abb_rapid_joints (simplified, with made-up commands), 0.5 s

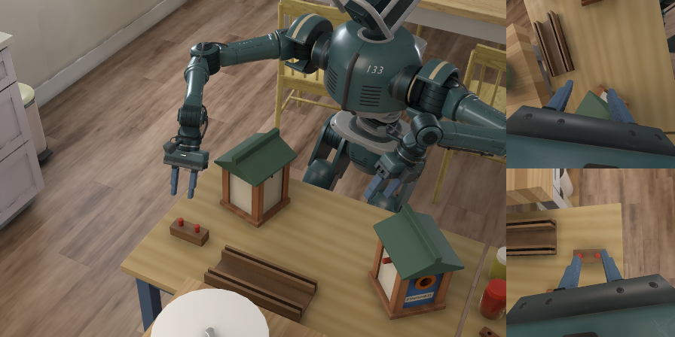R joints 86 38 -86 78 -101 63 19, 640 -190 152, 43 19 -88, 38 -93 -2, 38. L joints 106 77 -88 123 -78 79 -63, 405 264 252, 28 -28 -92, -88 30 -37, 63. Torso joints 393. Base. Camera 1513 751 1304, -60 -48 -64, -63 77 1
T_ROB_R: MoveAbsJ [86.4,38.3,-86.4,77.8,-101.1,63.3,19.3], v10, fine, tool0;
T_ROB_R: g_MoveTo 37.7;
T_ROB_L: MoveAbsJ [106.1,77.1,-88.2,123.4,-78.2,78.9,-63.0], v10, fine, tool0;
T_ROB_L: g_MoveTo 62.8;
Set_torso [392.8];
Set_base [0.0,0.0,0.0];

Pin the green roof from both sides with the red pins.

T_ROB_R: MoveAbsJ [81.1,37.5,-86.7,73.3,-101.3,56.3,10.6], v100, fine, tool0;
Set_base [0.0,-0.2,0.0];
